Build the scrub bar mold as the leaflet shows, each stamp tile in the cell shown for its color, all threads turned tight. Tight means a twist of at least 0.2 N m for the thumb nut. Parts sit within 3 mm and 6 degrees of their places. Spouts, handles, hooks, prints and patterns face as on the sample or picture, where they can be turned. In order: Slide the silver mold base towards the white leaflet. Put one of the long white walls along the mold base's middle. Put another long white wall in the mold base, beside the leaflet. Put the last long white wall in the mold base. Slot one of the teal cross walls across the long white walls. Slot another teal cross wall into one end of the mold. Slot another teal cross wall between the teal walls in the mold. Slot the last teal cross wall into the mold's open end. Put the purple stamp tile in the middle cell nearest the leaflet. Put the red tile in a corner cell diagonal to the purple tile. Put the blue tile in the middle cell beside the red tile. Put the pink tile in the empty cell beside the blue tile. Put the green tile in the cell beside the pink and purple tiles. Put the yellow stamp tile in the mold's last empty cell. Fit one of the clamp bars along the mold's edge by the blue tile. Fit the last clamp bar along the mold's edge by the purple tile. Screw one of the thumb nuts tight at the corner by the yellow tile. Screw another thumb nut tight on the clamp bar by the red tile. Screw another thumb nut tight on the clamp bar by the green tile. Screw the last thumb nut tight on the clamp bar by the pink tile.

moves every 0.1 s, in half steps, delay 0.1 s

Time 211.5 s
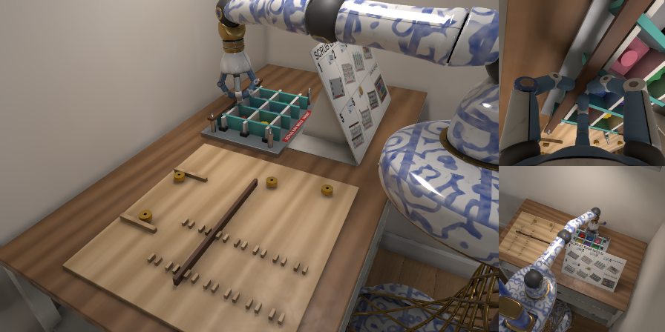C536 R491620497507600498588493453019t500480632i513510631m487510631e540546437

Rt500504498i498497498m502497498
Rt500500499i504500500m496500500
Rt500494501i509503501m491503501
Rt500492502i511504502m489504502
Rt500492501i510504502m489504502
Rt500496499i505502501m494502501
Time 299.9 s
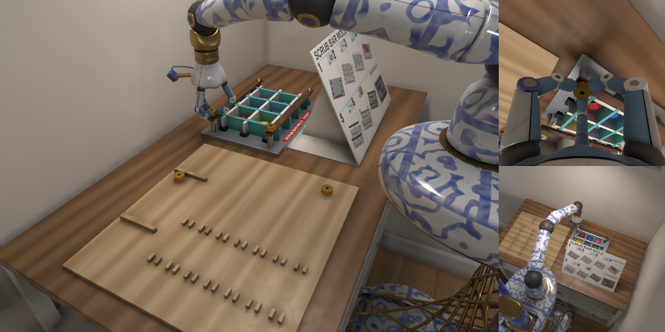C536 R473616466500600500550500587020t500483631i515509632m483510632e528531411

R500498498500580500500t500501500i499500500m501499500
R500498498500548500500t500499500i501500500m499500500e498506490
R500498498500498500500t500498500i501500500m499500500
R500498498500454500500t500497499i501501499m498500499
R502500500500422500500t500497500m498501499
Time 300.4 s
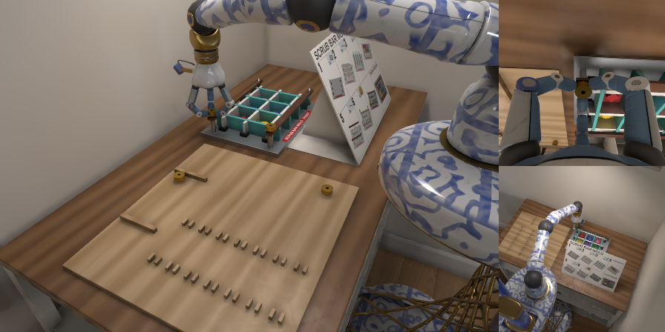C536 R473616466500600500579500561024t500481632i518510633m482511632e528533409

R502500500502402500500i501501499
R500500500502394500500e503492503
R500498502500394500500
R502500501500394500500
R502500500500394500500m501499501
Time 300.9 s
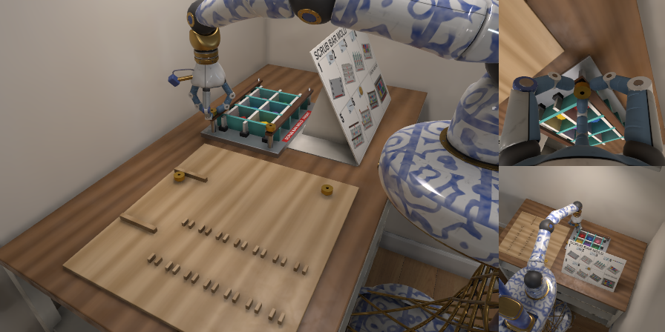C536 R473616466500600500496500600027t500479632i518511632m481512631e529530411

R500498500500394500500t500499501i501500501m500499501e504496507
R500498502500394500500
R500500500500394500500
R502500500500394500500t500499500
R502500500502394500500
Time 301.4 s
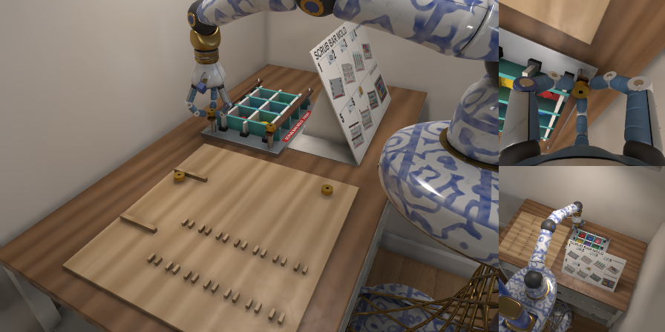C536 R473616466500600500412500548028t500478632i519511632m481511632e530528414

R500498500502394500500
R500500500500394500500
R500500502500394500500e506496507
R500498500500394500500
R500498498500394500500
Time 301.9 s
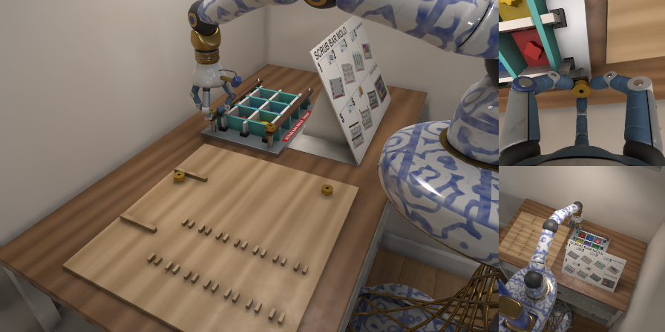C536 R473616466500600500414500450029t500477632i519511633m480511632e532525417

R500500500502394500500
R502500500502394500500
R502500500500394500500
R500500502500394500500
R500500502500394500500
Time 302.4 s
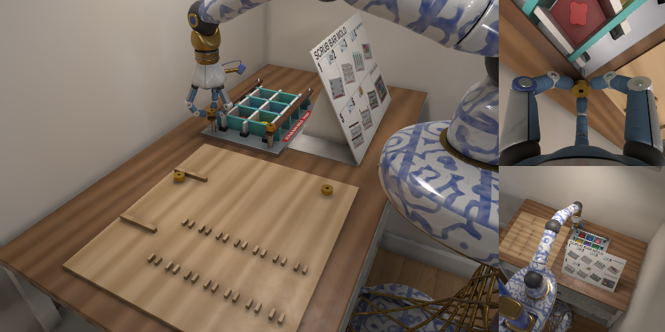C536 R473616466500600500498500400029t500477632i519511633m480511632e534523421

R500498500500400500500t500504500i497498500m503498500e504498507
R500498500500420500500t500510500i492495500m508496500
R500500498502452500500t500501499i498499499m502499499
R500500500500502500500t500501498i496498497m503499497
R500500498500546500500t500502496i494496494m505497495
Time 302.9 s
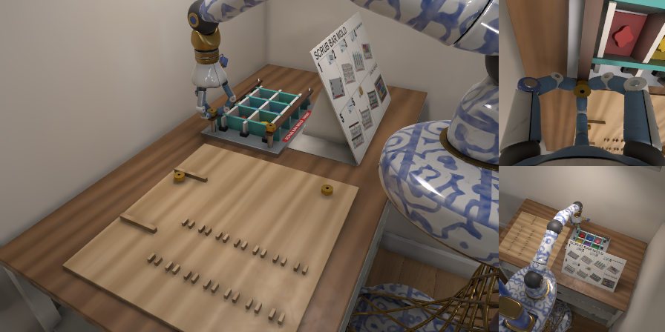C536 R473616466500600500562500422022t500481633i517510633m484509633e536523423

R500500498500578500500t500503498i496498496m503498497
R500498498500598500500m502498499
R500498500500608500500i495499497
R500498500500608500500t500503499i494498497m503497498
R500498498500606500500
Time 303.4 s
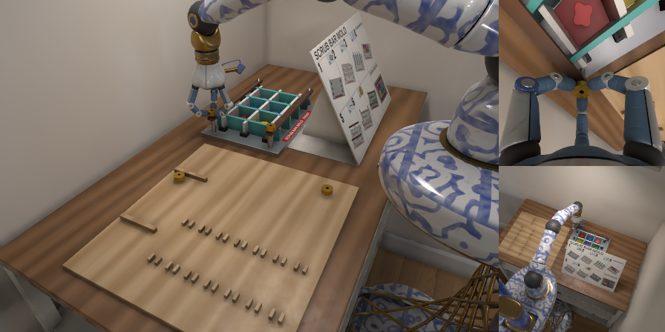C536 R473616466500600500483500401021t500481631i517508631m484509631e534523421

R498498499500606500500t500504498i493498497m505496497e490510482
R498498499500608500500
R500498500500608500500m505497498
R500498500499606502500t500505498
R500498500500606502500
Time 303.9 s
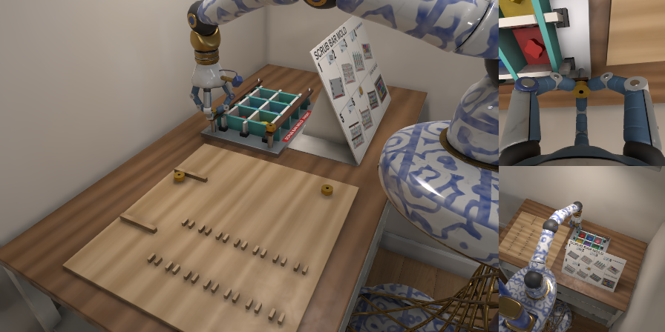C536 R473616466500600500407500464020t500481631i516508632m484509631e532525417

R500498498500606500500
R498498499498606500500e491514486
R498498499498606500500
R500498498500606500500
R500500500500606500500
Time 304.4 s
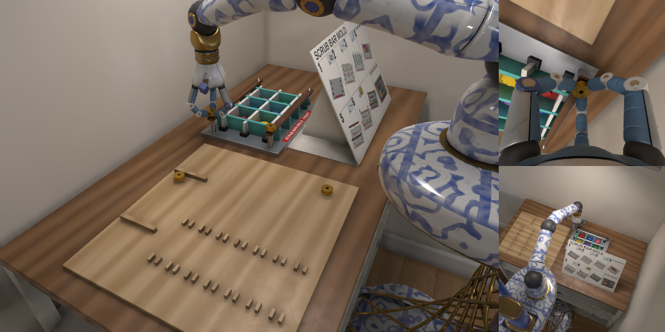C536 R473616466500600500421500561020t500482632i515509632m484509632e530528414

R500500498498606500500
R500498498498606500500
R500498498500606500500m506496496e491512488
R500500498500606500500
R500500498500606500500
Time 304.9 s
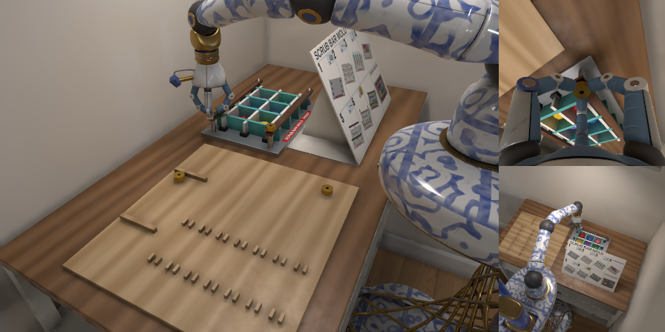C536 R473616466500600500511500599020t500483631i515509632m484510632e529530411

R500498498500608500500t500503499m506495496
R500498498500600500500t500502499i496497498m504497498
R500500498498580500500t500501500i499499500m501499500
R500500498500554500500t500499500i500501500m499500500e496508493
R500500498500526500500t500498500i501501500m498500500
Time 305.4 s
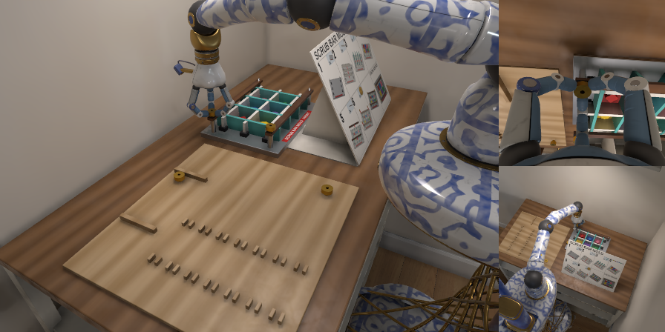C536 R473616466500600500584500555021t500483632i517510633m484510632e528532410

R500500498t500497499i501501499m498500499
Rm498500500
Ri500500499
R500500500500494500500t500499500
R502500500500474500500
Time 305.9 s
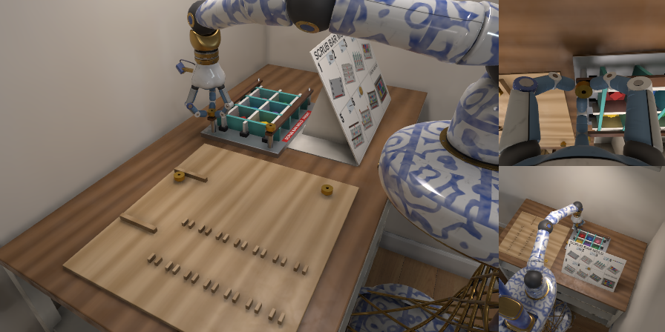C536 R473616466500600500587500550027t500480631i519511632m481511632e527533409

R502500501500448500500
R502500501502420500500
R502500501502400500500
R502500500500394500500t500499501e503494505
R500498500500394500500i501500500
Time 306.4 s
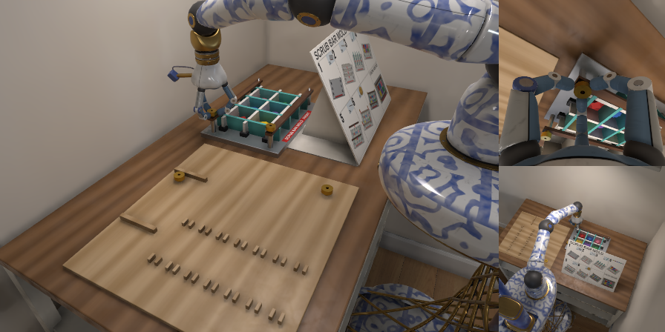C536 R473616466500600500536500593027t500479631i519511632m481511632e528531410

R500500502500394500500t500499501
R500500502500394500500
R500500500500394500500
R500498500500394500500
R502498500500394500500e504494507
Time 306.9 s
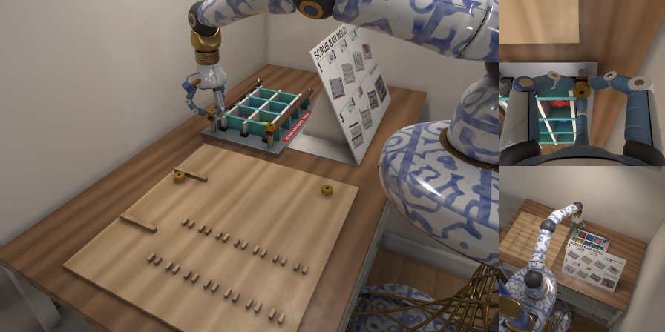C536 R473616466500600500439500579028t500478632i519511632m481511632e530528413

R502500500502394501500t500499500
R500500500502394501500
R500498500500394500500
R500500500500394498500
R500500500502394500500e504496507
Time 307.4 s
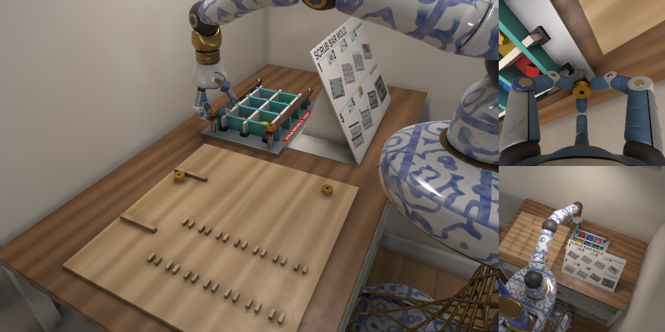C536 R473616466500600500401500488029t500477632i519511632m481511632e531526416

R500498500502394500500
R500498500500394500500
R500500502500394500500
R500500500500394500500
R500500500502394500500
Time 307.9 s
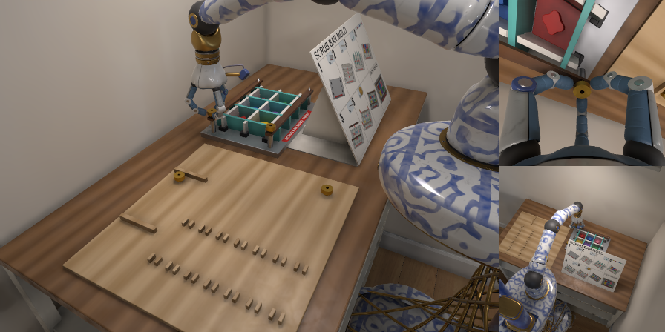C536 R473616466500600500458500409029t500477632i520511632m481511632e533524419

R500500500502394500500
R502500500500394500500e506496509
R500498500500400500500t500504500i497498500m503498500
R500498500500420500500t500510500i492496500m508495500
R500500500500454500500t500501500i499499500m502499500
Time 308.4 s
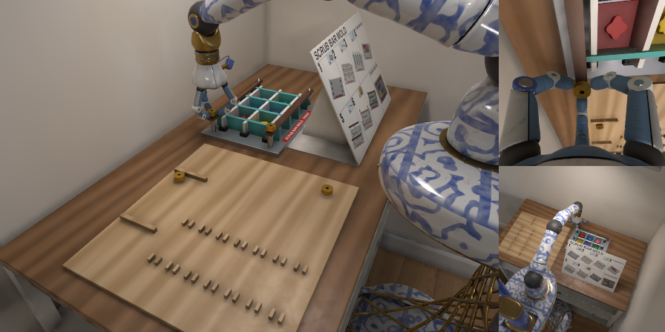C536 R473616466500600500552500415026t500479632i518511632m482510633e536523423

R500500500500502500500t500501499i497498498m504498498
R502500500500546500500t500502496i495496495m506497494
R500500500500578500500t500504497m506497495
R500500500500598500500t500505498i493497497m507496496
R500498500500606500500i493498497m506496497
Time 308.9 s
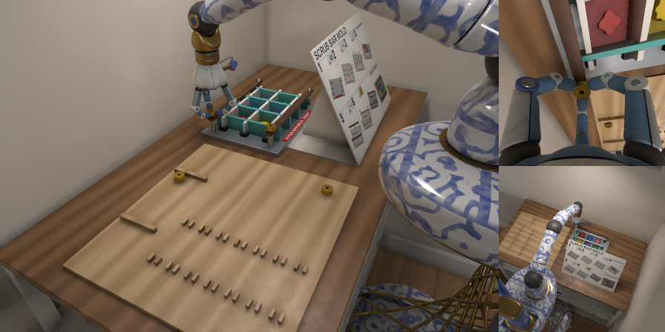C536 R473617466500600500524500403021t500482631i517508631m485509631e535523423

R500498500498608500500e490506482
R500498500498606500500m506495496
R500500500500606500500
R500500500500606500500
R500500500500606500500
